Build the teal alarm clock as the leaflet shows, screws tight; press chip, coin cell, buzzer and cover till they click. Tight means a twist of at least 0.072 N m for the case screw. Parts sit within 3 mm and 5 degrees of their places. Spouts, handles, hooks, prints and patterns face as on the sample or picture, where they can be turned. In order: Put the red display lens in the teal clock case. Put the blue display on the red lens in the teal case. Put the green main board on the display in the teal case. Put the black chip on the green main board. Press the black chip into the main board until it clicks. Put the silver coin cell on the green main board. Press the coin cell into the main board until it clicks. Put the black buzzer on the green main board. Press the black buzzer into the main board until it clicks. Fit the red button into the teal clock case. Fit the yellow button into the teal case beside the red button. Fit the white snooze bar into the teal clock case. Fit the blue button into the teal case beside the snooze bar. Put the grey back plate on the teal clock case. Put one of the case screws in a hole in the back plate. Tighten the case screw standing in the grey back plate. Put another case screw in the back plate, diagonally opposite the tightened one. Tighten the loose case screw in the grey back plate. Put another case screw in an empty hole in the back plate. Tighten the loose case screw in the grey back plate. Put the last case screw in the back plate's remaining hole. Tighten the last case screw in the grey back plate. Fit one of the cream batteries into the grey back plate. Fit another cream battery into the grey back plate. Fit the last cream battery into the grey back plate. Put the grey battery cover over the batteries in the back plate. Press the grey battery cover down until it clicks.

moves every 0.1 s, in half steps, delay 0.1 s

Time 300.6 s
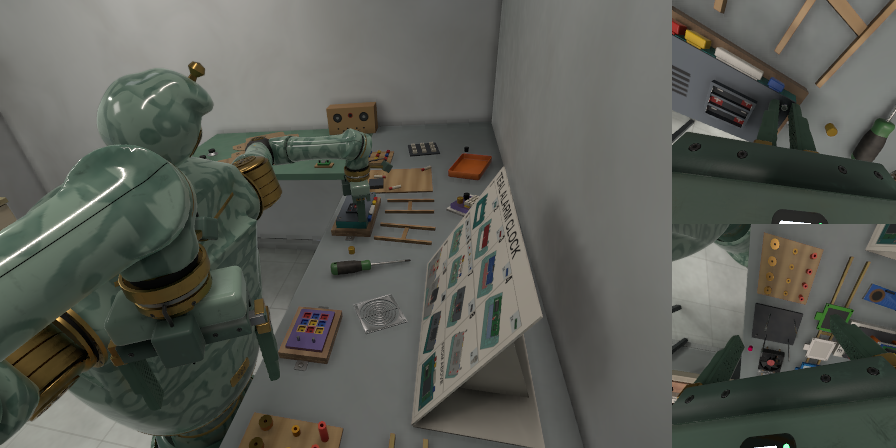C531 R459583314500600500598500521110e416542257 L502639485500600500517500401014e435590512

L501502503499392497500
L501502503501392498500e501470503
L501502503501390498500
L502502501501390498500e502474501
L501502503501390498500
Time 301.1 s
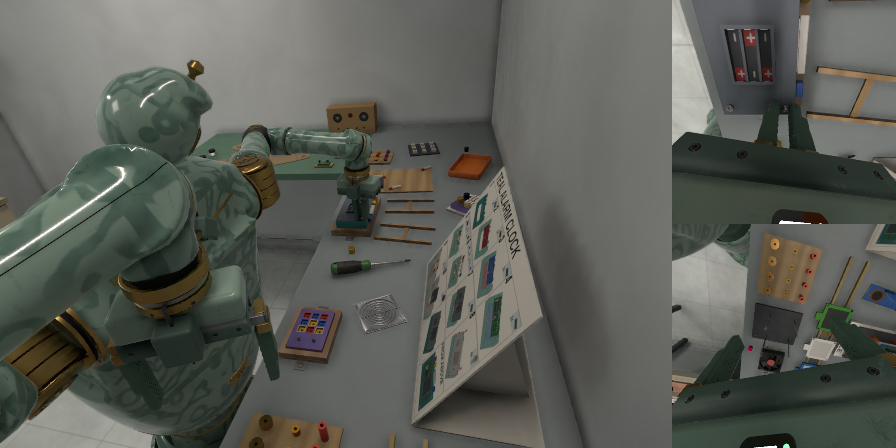C531 R458583314500600500598500521110e416542257 L502639485500600500589500455014e435581512

L502502501501390498500e504472500
L500502500501392498500
L500502500499392497500e504474498
L501502498499392497500
L503504499501392498500e508476498
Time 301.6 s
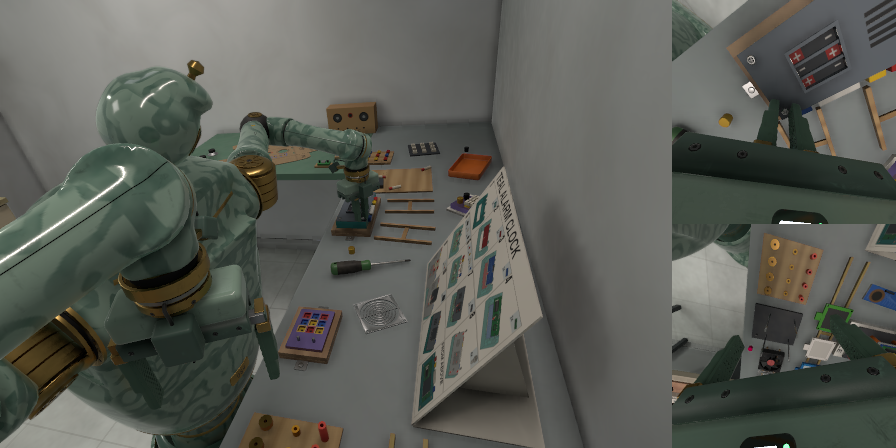C531 R458583314500600500598500521110e416542257 L501639486500600500577500563014e435573512

L502504501501392498500
L502504501499390497500e507476497
L502504501499392497500
L502504504499390497500e508474495
L502504504501390498500
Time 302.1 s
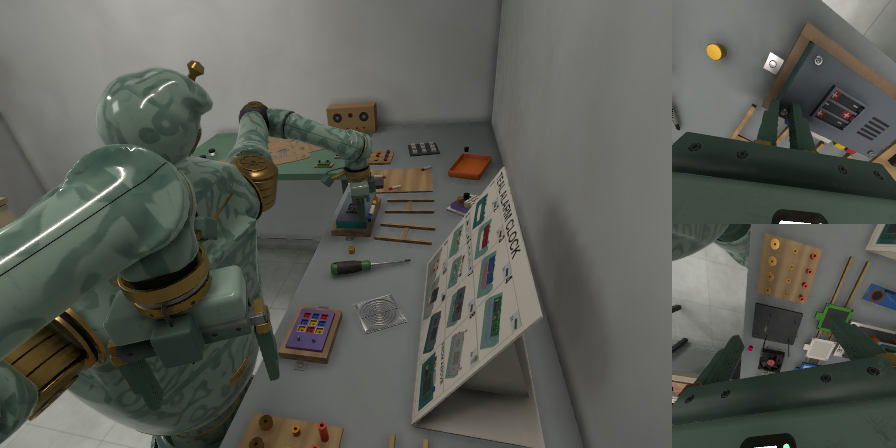C531 R458583314500600500598500521110e416542257 L501639485500600500485500599014e437565511

L502504504501390498500e509476494
L502504504501390498500
L501504506501416498486e506482494
L501504506501458498500
hold
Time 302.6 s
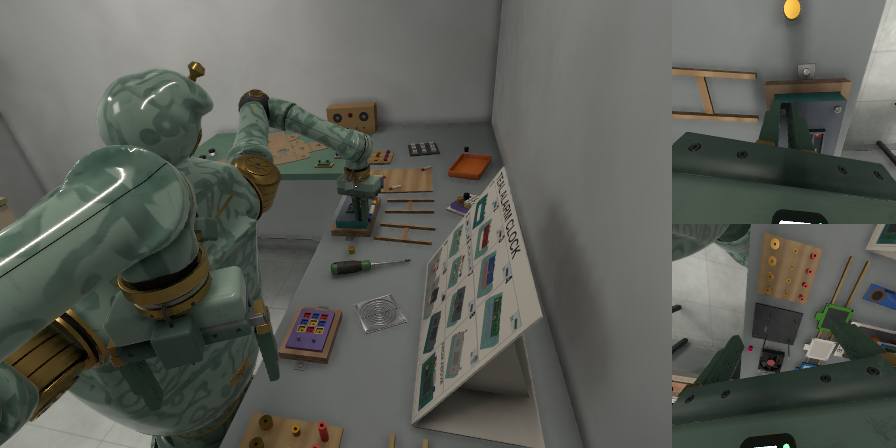C531 R459583314500600500598500521110e416542257 L502639485500600500410500544008e439559510

hold
L501504506502526501500
L501504506502570501500e497520505
L501504506502600501500
L501504506502608501500e493532507
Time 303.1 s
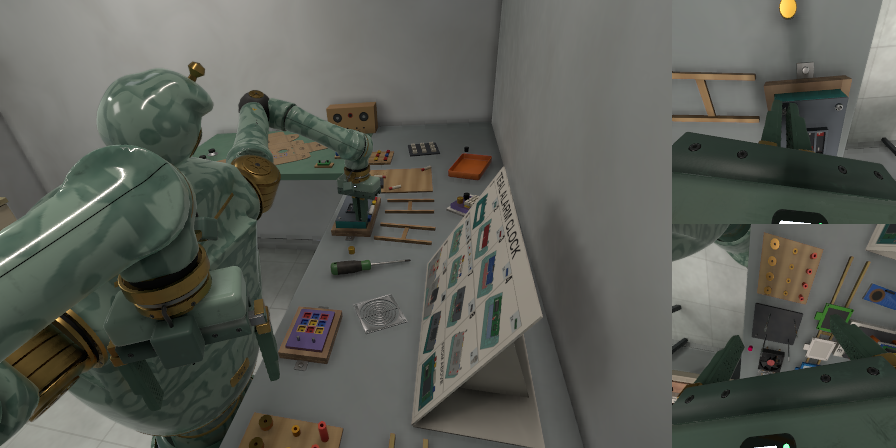C531 R459583314500600501598500521110e416542257 L502639485500600500420500560008e439560510

L501504506502614501500
L502504504502614501500e496532507
L501504503502610501500e494534506
L502504501502612501500
L502504501502614501500e498532503
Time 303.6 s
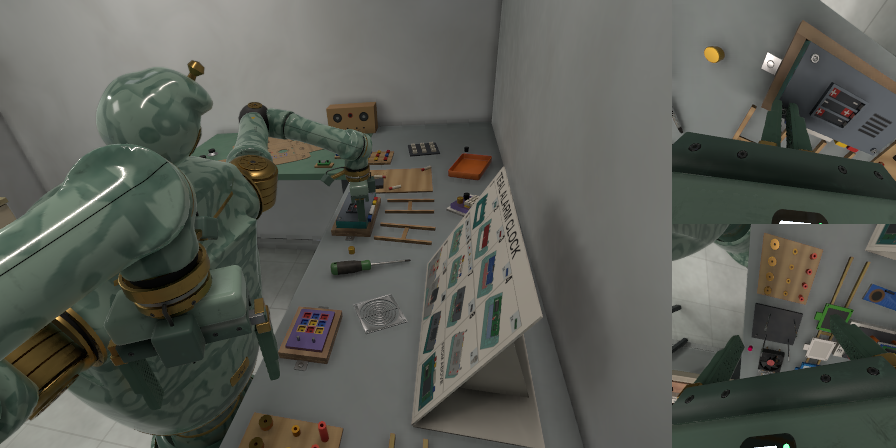C531 R459583314500600500598500521110e416542257 L502639486500600500509500600008e436568512

L500502500501612503500
L501502498501612503500e498532503
L499504497502612501500
L499504497500614500500e498534499
L498504499501612503500e497536501
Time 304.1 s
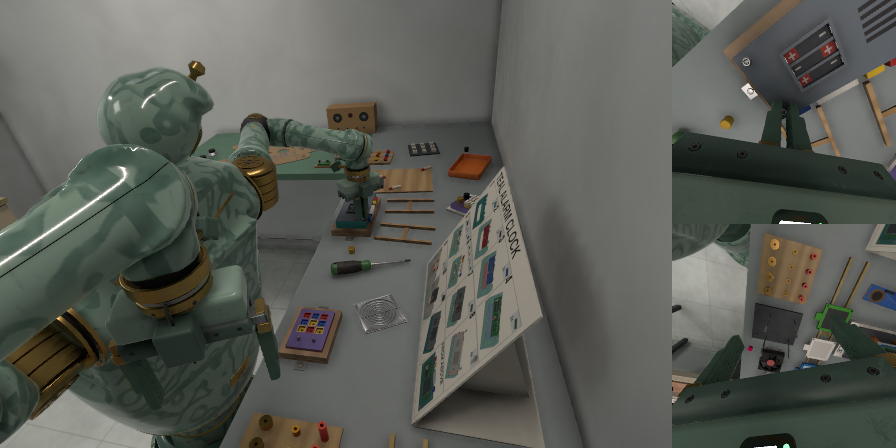C531 R459583314500600500598500521110e416542257 L502639486500600500586500551008e435575512

L498502499501614503500
L498502499501614503500e497536501
L497504498501612503500
L497504498501614503500e498532499
L497502498501614503500e499536497
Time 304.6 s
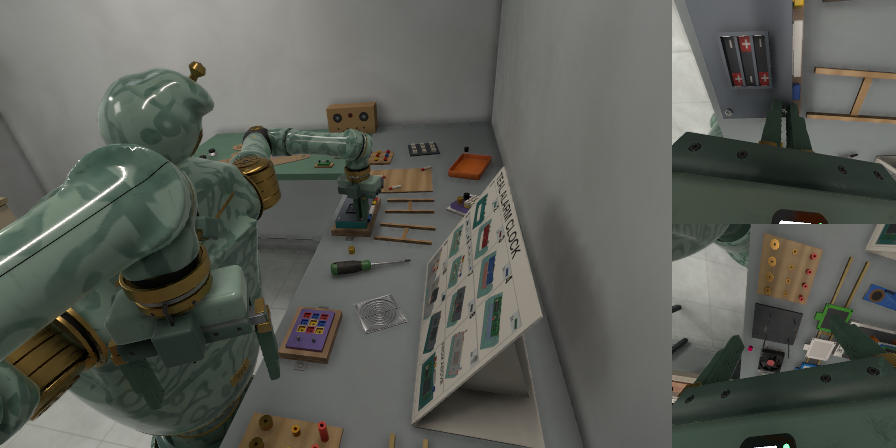C531 R459583314500600500598500521110e416542257 L502639486501600500587499451008e435584512

L496502500500614504500
L496502500500612504500e502534497
L494502501501614503500
L494502501501612503500e498534496
L494502501501612503500e500538493
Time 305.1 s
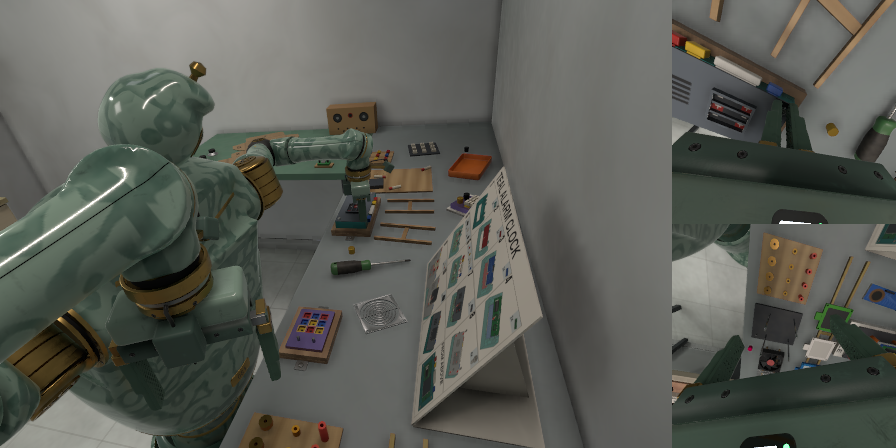C531 R459583314500600500598500521110e416542257 L503639485501600499491499400008e435592511

L496502502501612503500e505538492
L496502502501612503500
L498502503501586503500e502528494
L499502502501544503500
hold
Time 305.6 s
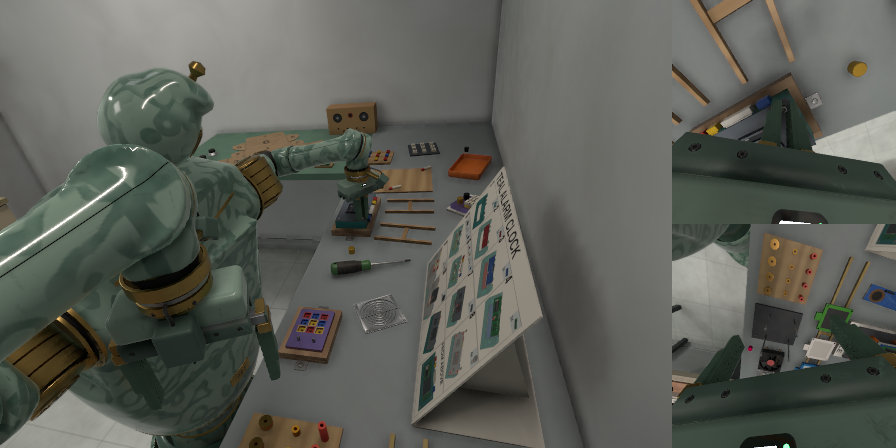C531 R459583314500600500598500521110e416542257 L502639485500600500413500450008e436601510

L499502502500504500500
hold
L499502502500502500510
hold
hold
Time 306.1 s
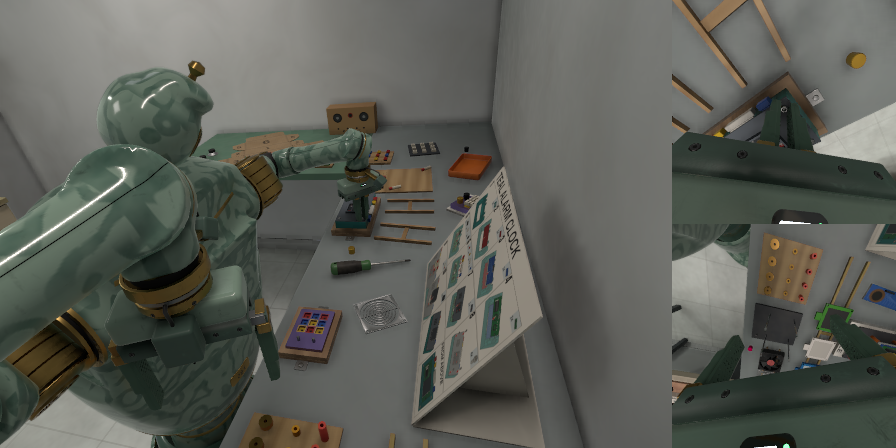C531 R459583314500600500598500521110e416542257 L502639486500600500411500455018e436601510

hold
L498502499
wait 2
L498490499
L498480499
L498474499500498500500
L500474500500490500500
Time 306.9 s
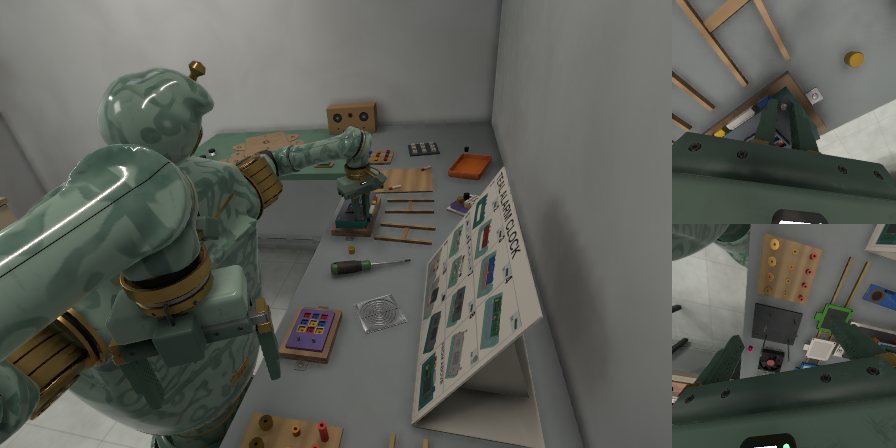C531 R459583314500600500598500521110e416542257 L502638486500600500411500455018e437600510

L500478500500470500500
L500480500498448499500e500474504
L500482500499438497500e498476503
L500482500501436498500e497472505
L500480500500436500500e502468504
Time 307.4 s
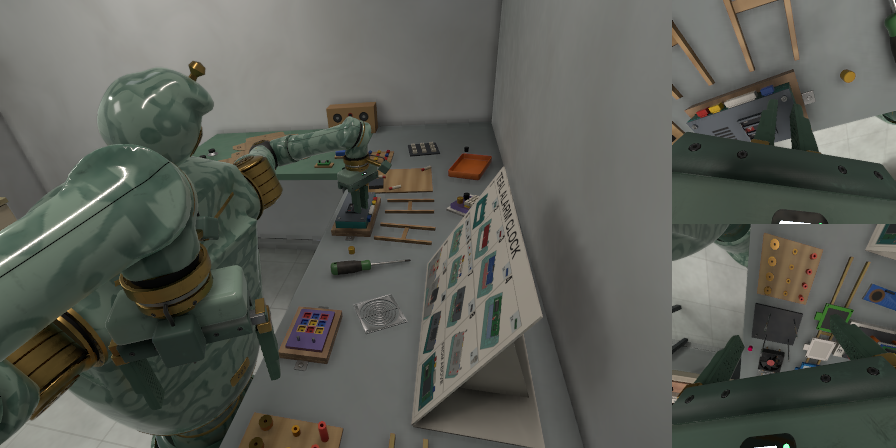C531 R459583314500600500598500521110e416542257 L502631486500600499431500427018e437593512

L500482500500442500500
L500490500501464498500
hold
hold
hold
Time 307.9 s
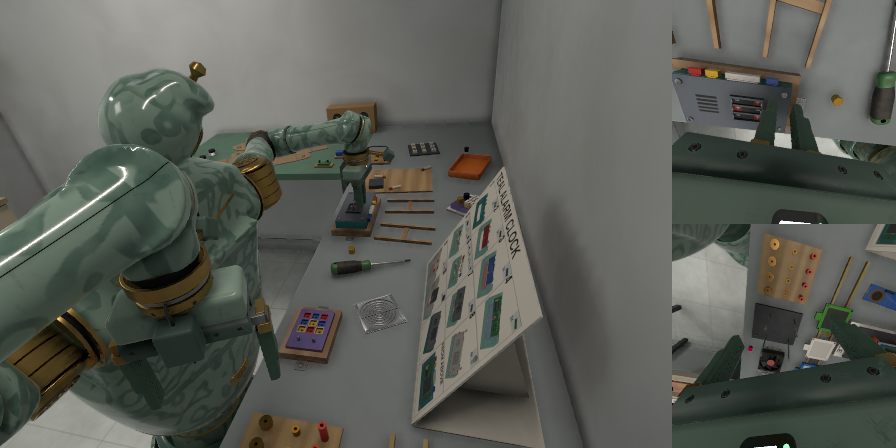C531 R459583314500600500598500521110e416542257 L502628485500600500466500406018e436587512

B499502500
B497507501
B494512501
B491516501
B489520502
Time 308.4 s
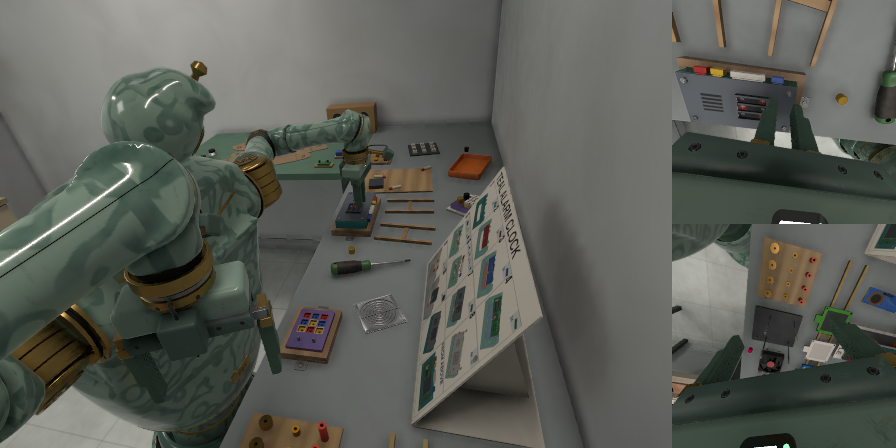C531 R459583317500600501598500521110e416542261 L502628489500600500466500406018e436587515

B488524503
L499500502 B486528503
B484532503
B482534503
B480537504
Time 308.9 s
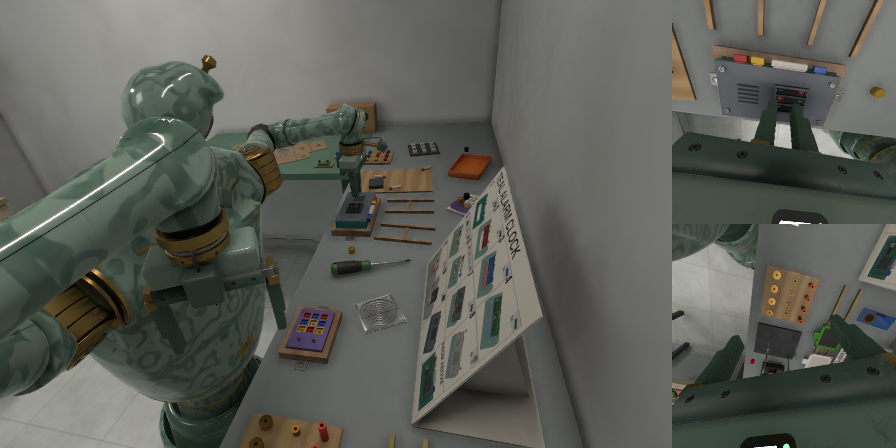C531 R458583334500600500598500522110e417542277 L499628506500600500467500406018e433587532

B479540504
B479542504
B478544504
B477544504
B477544504
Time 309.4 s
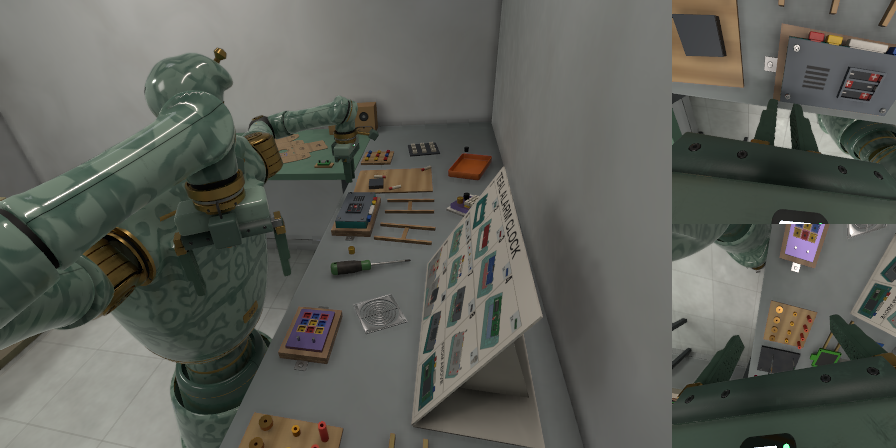C531 R457583360500600500597500523110e416542302 L496628532500600500468500405018e429587557

B477544505
B477544505
B478542504
B480540503
B480539504
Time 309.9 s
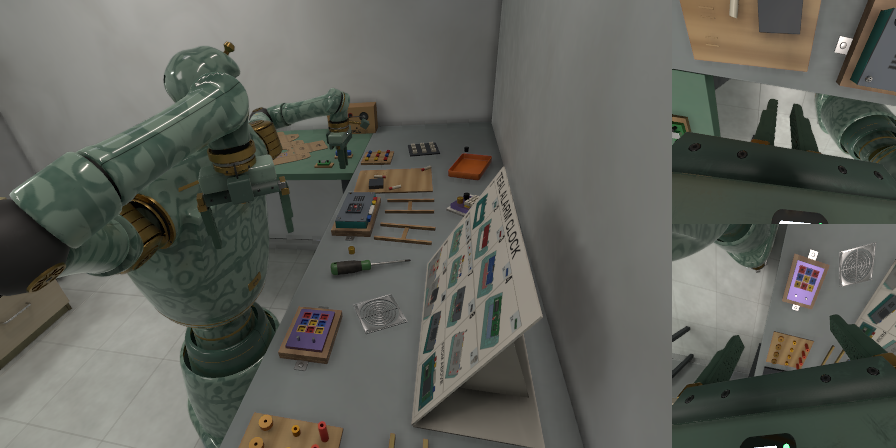C531 R455582388500600500597500525110e415542329 L491628561500600500470500405018e424587585

B481536504
B483532503
B485529502
B487525502
B489521503
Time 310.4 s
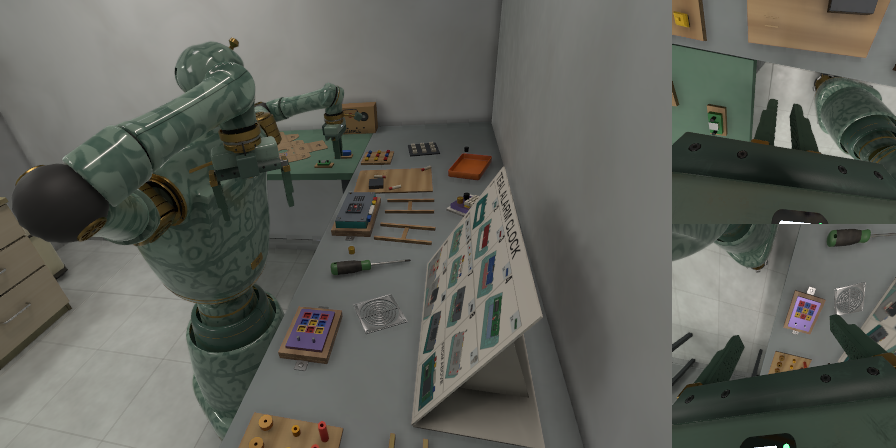C531 R453583410500600500597500526110e414542351 L487628583500600500471500404018e420587606

B491517502
B494513501
B496508501
hold
hold
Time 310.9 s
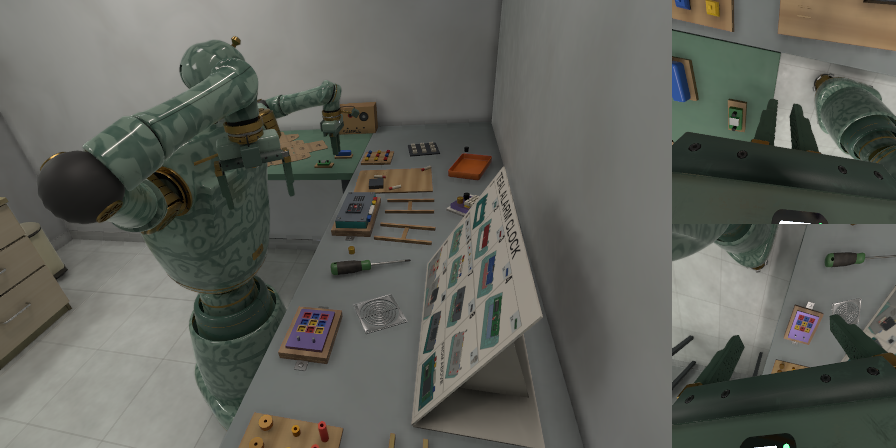C531 R453583420500600500596500527110e414542361 L485628594500600500472500404018e418587616

hold
hold
hold
hold
hold
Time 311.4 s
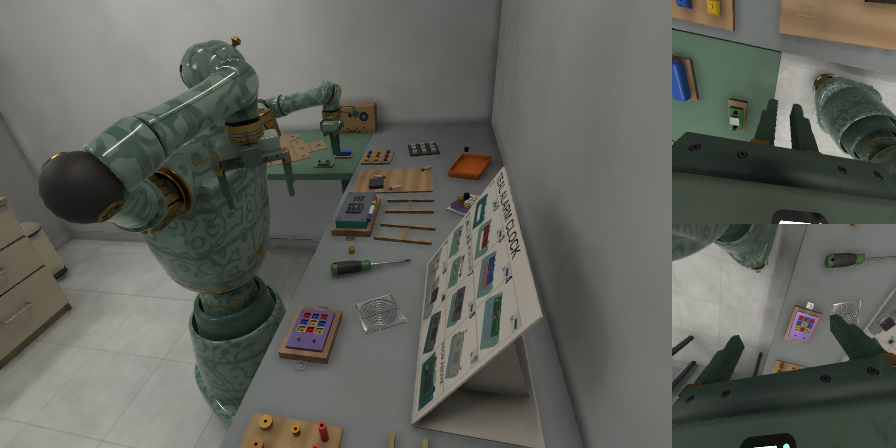C531 R453583420500600500596500527110e414542361 L485628594500600500472500404018e418587616

L506486494500474500538
L515476484500448500500
L536476463501440498500
L555480445499440497500e577470507
L567488434498438499500e599480502
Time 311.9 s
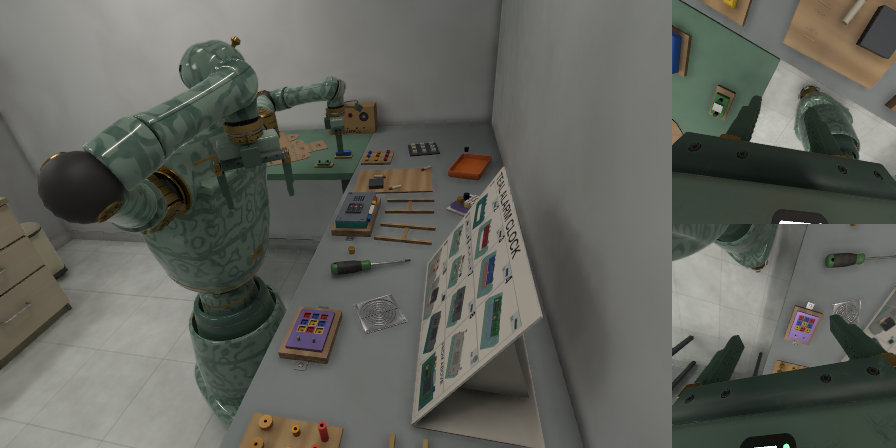C531 R452583420500600500596500527110e414542361 L491623588500600501508501400056e424580617

L574496426498438499500e608486496
L576500423499440497500e614498486
L576500423499438497500
L576500423499438497500
L576502423499438497500
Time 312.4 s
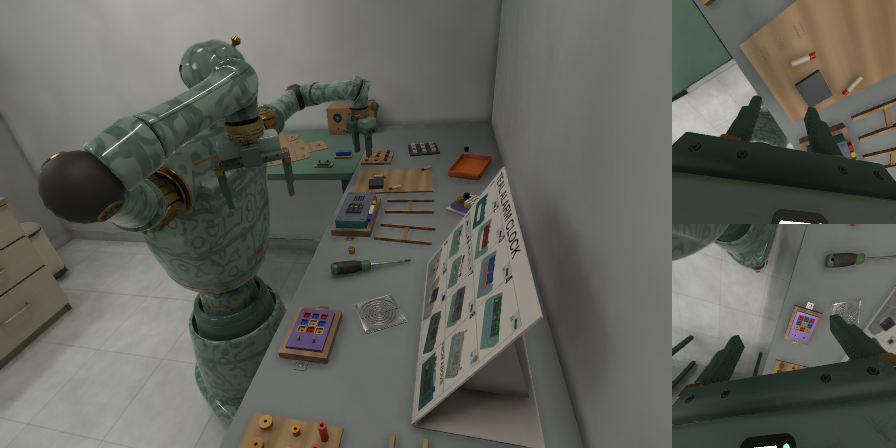C531 R453583420500600500596500527110e414542361 L511622568500600500562500422056e454577615

L575506425501438498500
L571514427501438498500
L562538438499440497500
L551560450499440497500
L533564471499440497500
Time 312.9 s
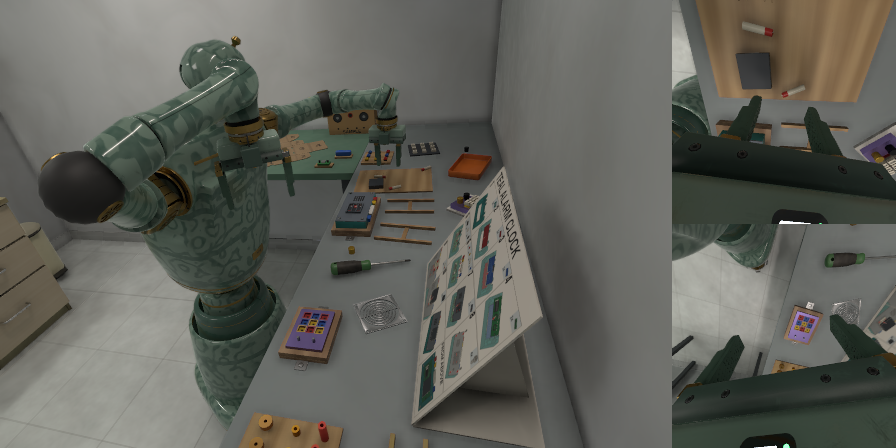C531 R453583420500600500596500527110e414542361 L530629549499600500595501469056e480583602

L516558486499438497500
L504542498499438497500
L500526500499444497500
L499512502501466498500
L499502502500488500500
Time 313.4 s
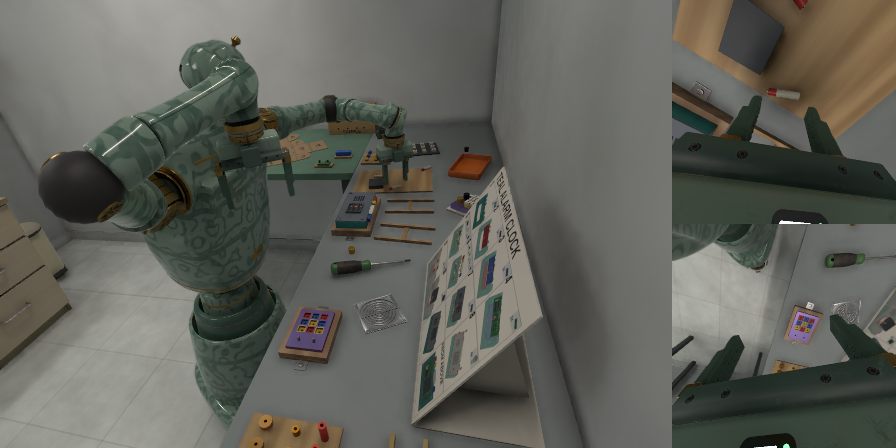C531 R453583420500600500596500527110e414542361 L534641545500600500597500523056e484587598

hold
hold
hold
L497512505
L493528510501500498500
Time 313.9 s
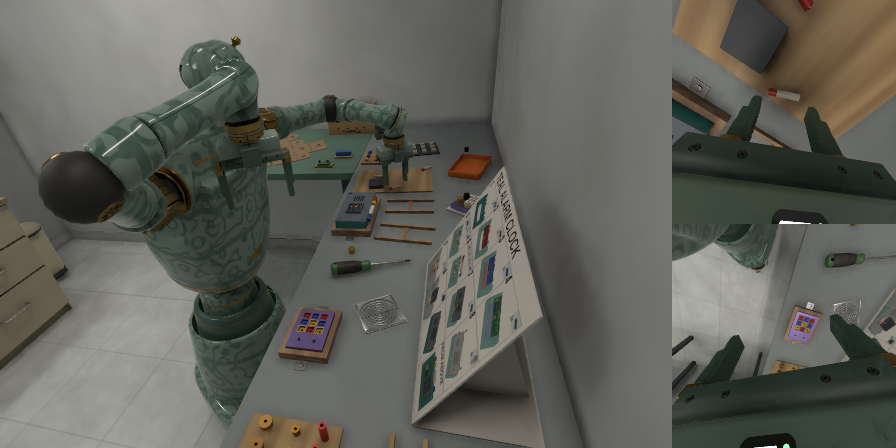C531 R453583420500600500596500527110e414542361 L534641546500600500597500525056e484587598

L493532507
L496528502
L497522501
L499516502
L499510502
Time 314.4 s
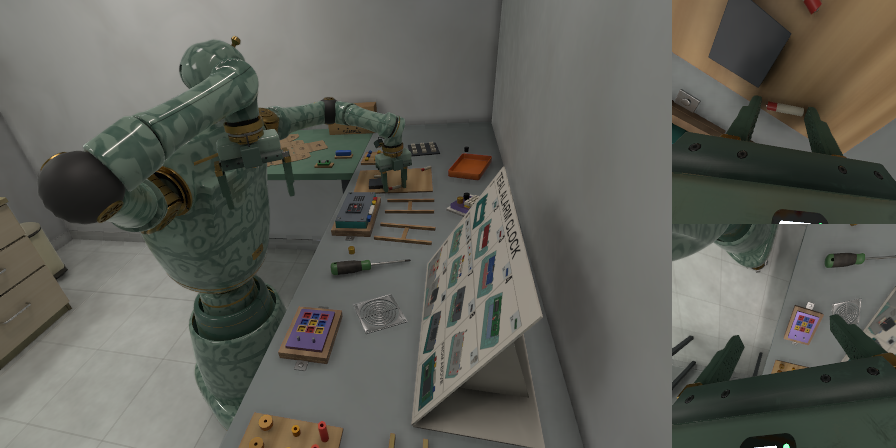C531 R453583420500600500596500527110e414542361 L533648547500600500597500526056e483589599

hold
hold
hold
L499500502
L498492503
L498490503
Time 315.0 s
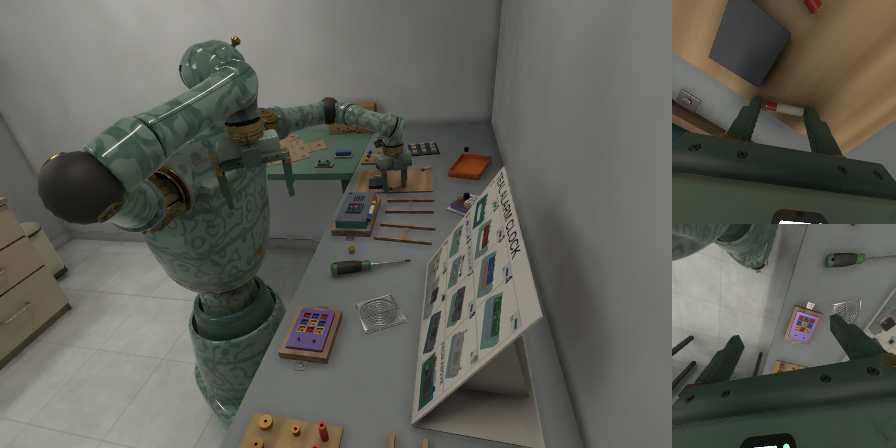C531 R453583420500600500596500527110e414542361 L533648547500600500597500525056e483589599

hold
L500496500
L500498500500500500482
hold
hold
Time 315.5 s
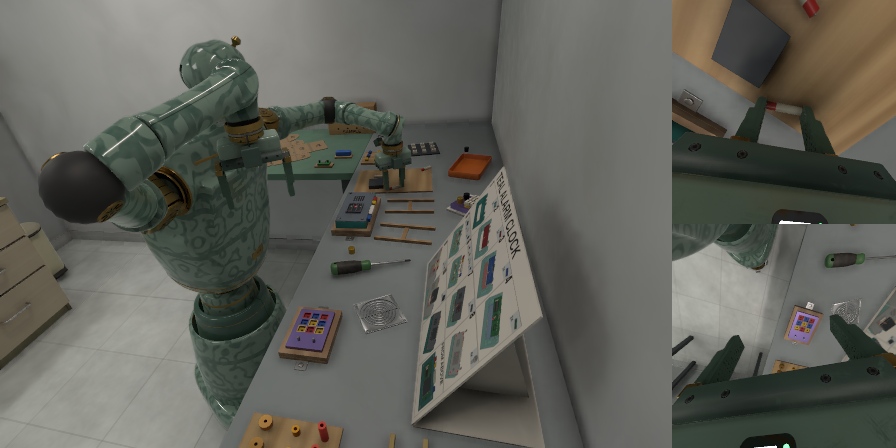C531 R453583420500600500596500527110e414542361 L533647547500600500597500526044e483589599

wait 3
L500496500
L500484500500498500500
L498470499500492500500
L494450494500482500500
L491432485500470500500
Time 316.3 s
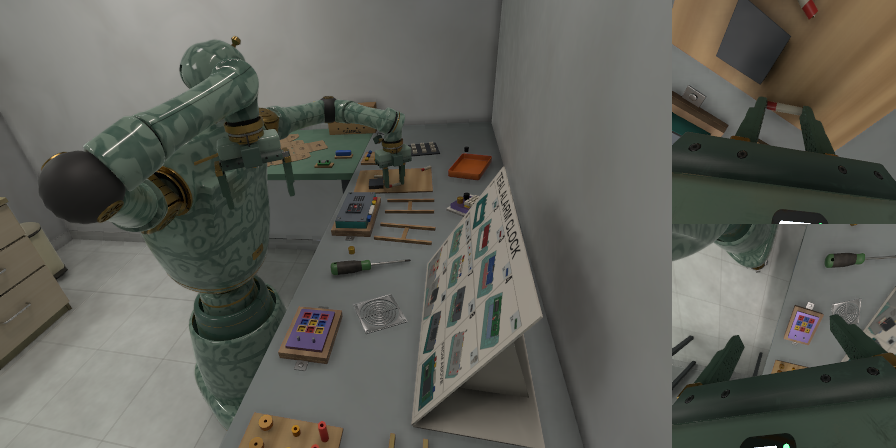C531 R453583420500600500596500527110e414542361 L533644547500600500596500528044e483588599

L478432464500464500500
L463442443500464500500
L454464427500464500500
L448482419499464502500
L445494415497464501500e534484465
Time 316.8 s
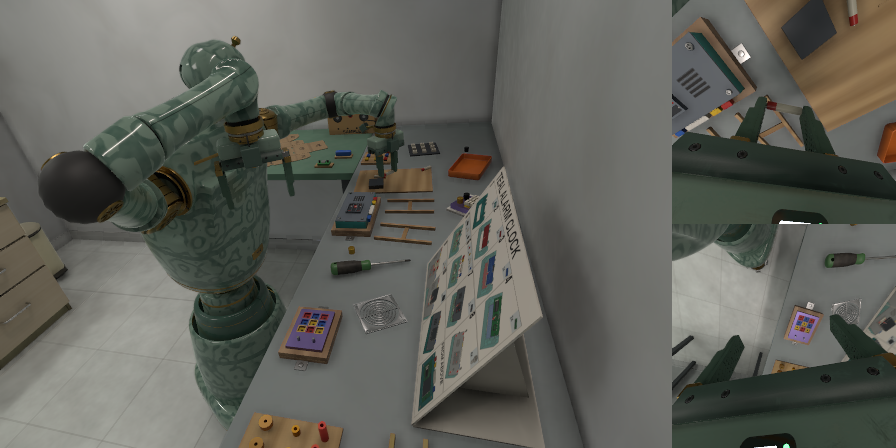C531 R453583420500600500596500527110e414542361 L525628535501600501582499557044e487583595

L445498415497464501500
L444500416497464501500
L443500415497464501500
L446504418499464502500
L450510423499464502500
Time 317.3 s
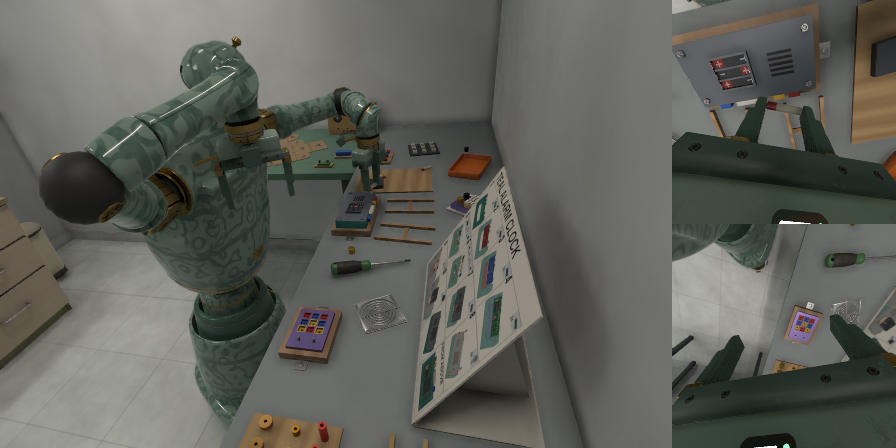C531 R453583420500600500596500527110e414543361 L512628515500600500561499579044e498579583

L461518439498464499500
L473522461498464499500
L484522480497470501500
L494518491497478501500
L498510499
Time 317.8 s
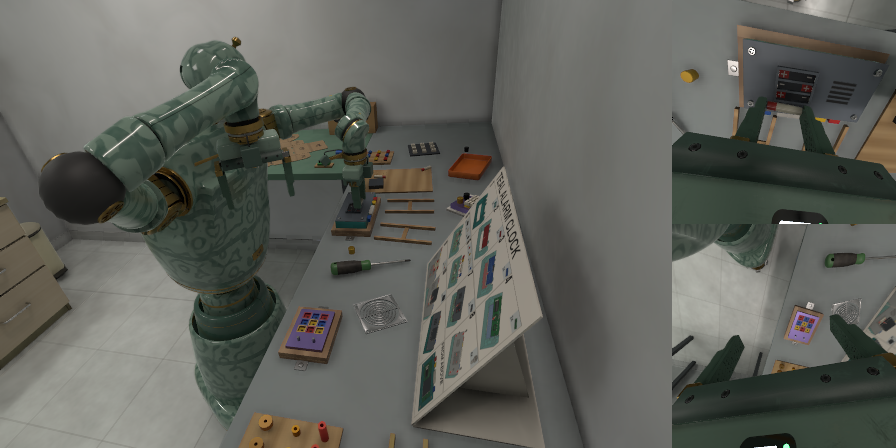C531 R453583420500600500596500527110e414543361 L501632499500600501531499595044e504577570

L500502500500498500500
hold
hold
L497502508
L496502517
L496502517
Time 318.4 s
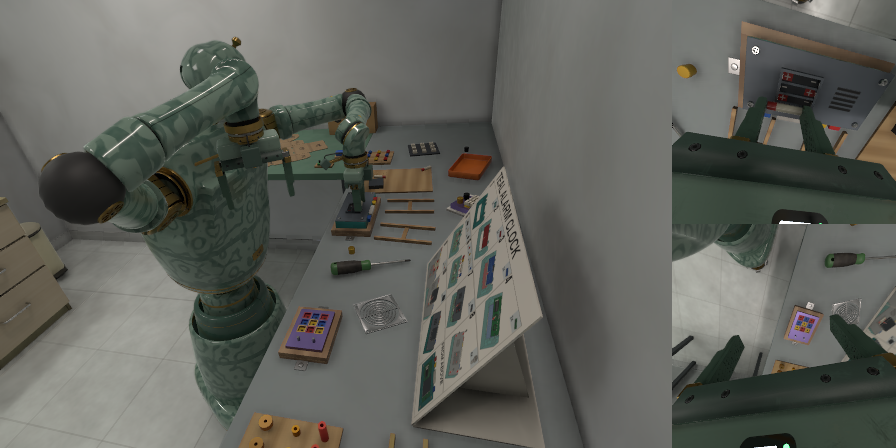C531 R453583420500600500596500527110e414543361 L501634499500600500524500597044e504578570

L497504512
L497504508
L497504505499498502500
L499504502
L500506500500500500500
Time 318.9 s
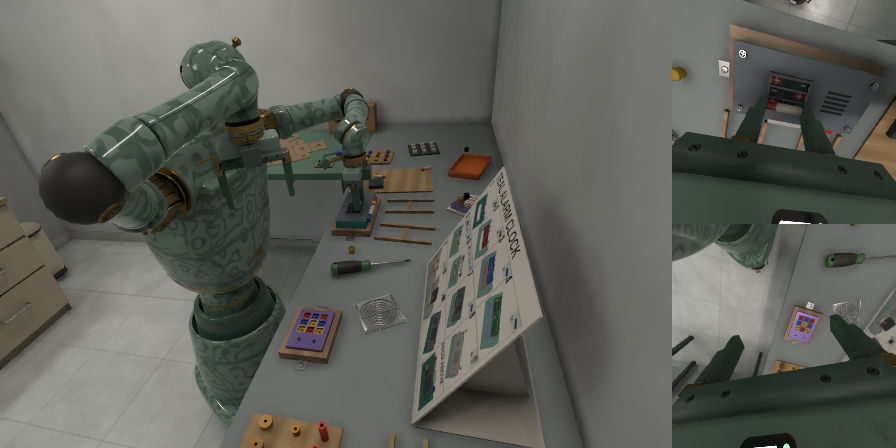C531 R453583420500600500596500527110e414543361 L500635502500600500524500597044e503579574

L500506500
L499504502
hold
hold
L499500502500500500510
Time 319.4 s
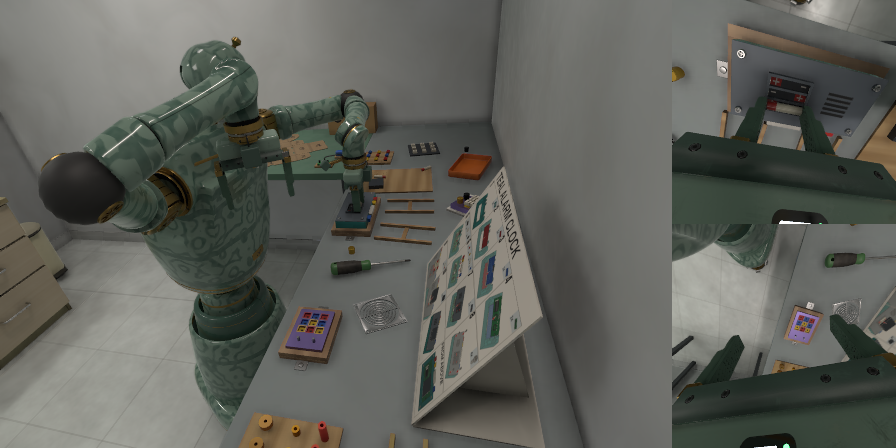C531 R453583420500600500596500527110e414543361 L501636502500600500523500597044e503580574

L500498500500500500506
hold
L498496499
L497490501
L499486502
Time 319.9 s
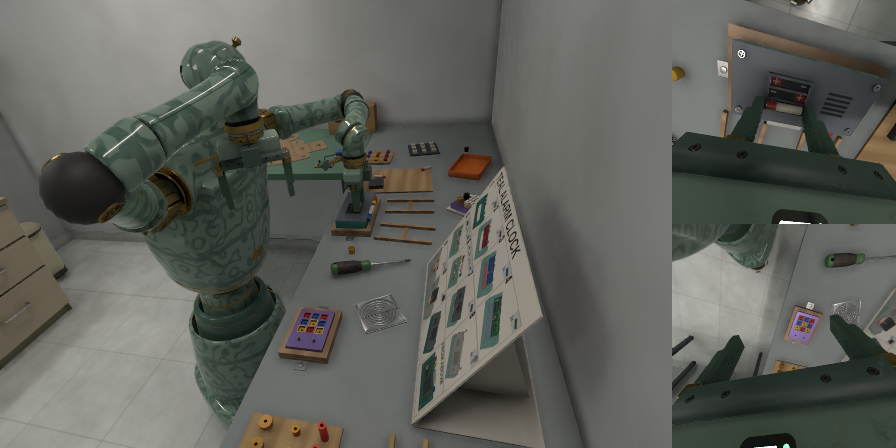C531 R453583420500600500596500527110e414543361 L500636502499600500523500597050e503580574

L500490500
L500494500
L500498500501500498500
hold
hold
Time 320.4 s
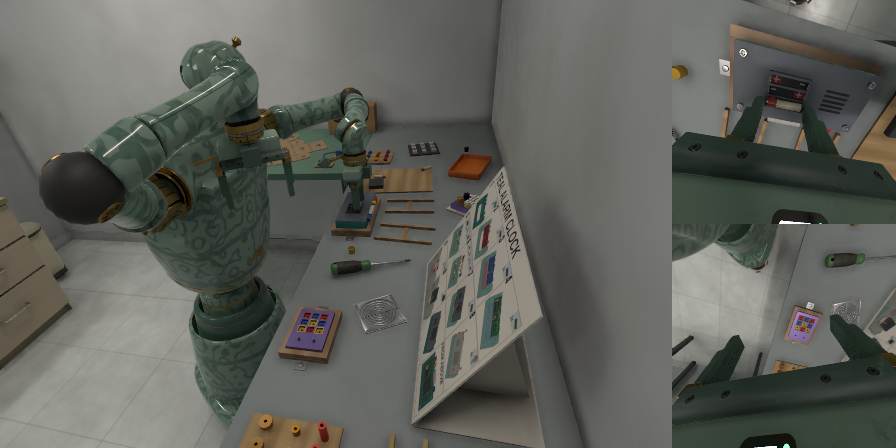C531 R453583420500600500596500527110e414543361 L501634502500600500524500597050e503578574

L499498502500500500467
hold
hold
hold
L500500500
L500502500
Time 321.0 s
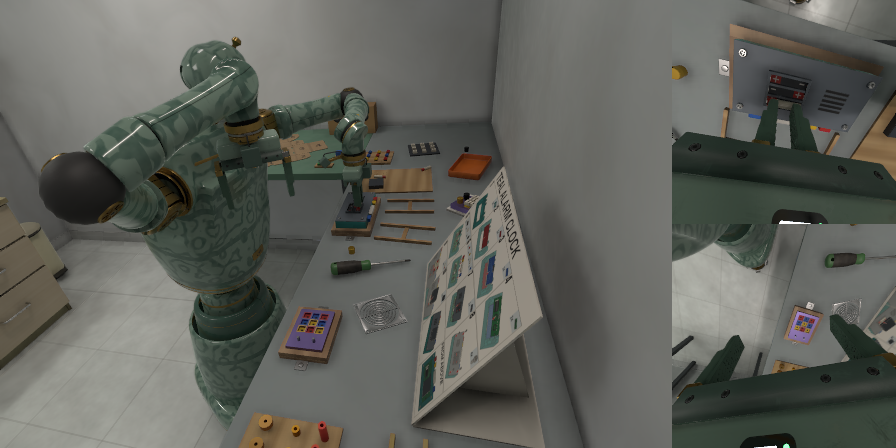C531 R453583420500600500596500527110e414543361 L501634502500600500524500597017e503578574

L498504499
L498506499
L499508502
L499510502
L499514502
